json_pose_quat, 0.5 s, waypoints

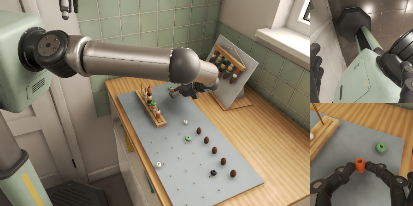R 490 -478 59, 36 70 -62, 92 -38 10, 14, tips 0 -19 145, 23 86 141, 0 13 146, -23 86 141. L 226 -169 481, -22 3 -98, -82 -55 17, 126, tips 0 76 145, 23 -74 147, 0 -74 147, -23 -74 147. Camera -411 -705 728, 73 27 -63, 35 -94 1
{"right": {"position": [0.490, -0.478, 0.059], "rotation": [0.204, -0.735, -0.518, -0.388], "gripper": 0.014, "thumb": [0.000, -0.019, 0.145], "index": [0.023, 0.086, 0.141], "middle": [0.000, 0.013, 0.146], "ring": [-0.023, 0.086, 0.141]}, "left": {"position": [0.226, -0.169, 0.481], "rotation": [0.039, 0.874, -0.474, -0.103], "gripper": 0.126, "thumb": [0.000, 0.076, 0.145], "index": [0.023, -0.074, 0.147], "middle": [0.000, -0.074, 0.147], "ring": [-0.023, -0.074, 0.147]}}

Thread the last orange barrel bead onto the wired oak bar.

{"right": {"position": [0.490, -0.477, 0.030], "rotation": [0.204, -0.739, -0.483, -0.422], "gripper": 0.001, "thumb": [0.000, -0.015, 0.144], "index": [0.023, 0.085, 0.141], "middle": [0.000, 0.007, 0.144], "ring": [-0.023, 0.085, 0.142]}, "left": {"position": [0.227, -0.169, 0.481]}}
